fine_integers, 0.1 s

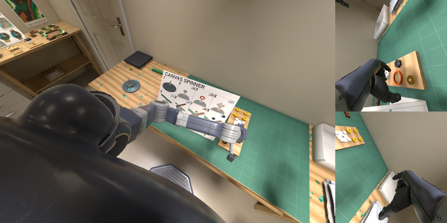R 482 -439 273, 8 -41 -91, 98 18 0, 72, tips 15 -12 123, 15 105 124, 6 44 75, -10 40 66, -21 39 60. L 477 -123 80, 37 22 -90, -51 86 0, 49, tips 14 -3 125, 15 -90 126, 6 -44 75, -10 -40 66, -21 -39 60. Base. Head 34 57. Camera 91 37 677, 45 30 -84, 56 -83 0
48189,-43895,27272,17859,21334,-3887,7178,1510,-1229,12299,1506,10540,12367,607,4357,7455,-1006,4036,6643,-2124,3858,6029,47700,-12321,8040,-7190,26142,1576,4890,1447,-316,12454,1458,-9040,12592,616,-4371,7457,-1020,-4027,6641,-2109,-3902,5966,0,0,0,5955,10005

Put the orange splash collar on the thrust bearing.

48189,-43901,27268,17861,21336,-3886,7184,1492,-1200,12307,1494,10565,12417,598,4362,7468,-1018,3968,6615,-2096,3847,6055,49273,-12731,7474,-7191,26143,1580,4916,1457,-356,12453,1460,-9057,12590,618,-4370,7447,-1030,-4032,6568,-2071,-3904,5985,1,-4,-1,5953,10002
